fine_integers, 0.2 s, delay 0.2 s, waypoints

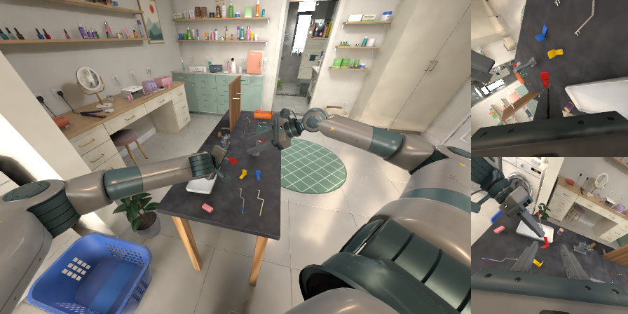R 576 -405 208, 64 50 -58, 73 -64 26, 60. L 639 -309 120, 55 -62 -56, -9 63 -78, 2. Camera 128 -49 580, 67 -42 -61, -53 -85 0
57614,-40491,20760,-23510,-12525,-13520,5959,63933,-30907,12030,-4408,23770,-10991,201

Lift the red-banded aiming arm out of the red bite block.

58971,-38032,19336,-23383,-12898,-13647,4459,64143,-30039,13424,166,23290,-9021,19
